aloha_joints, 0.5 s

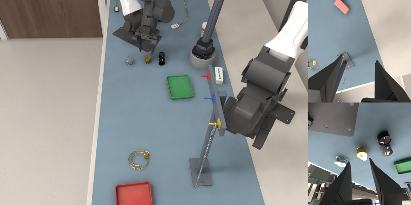R joints 74 -39 147 59 111 48, 127 -182 848, 41 11 -91, -38 92 -6, 44. L joints 0 7 87 88 88 3, 308 291 966, -5 -4 -100, -7 100 -4, 75. Camera 837 363 1624, -51 -36 -78, -59 80 2
[-0.005, 0.130, 1.526, 1.534, 1.528, 0.061, 1.00, 1.283, -0.684, 2.569, 1.023, 1.938, 0.833, 0.59]

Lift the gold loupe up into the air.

[-0.005, 0.130, 1.526, 1.534, 1.528, 0.061, 1.00, 1.307, -0.639, 2.671, 0.895, 1.945, 0.873, 0.59]
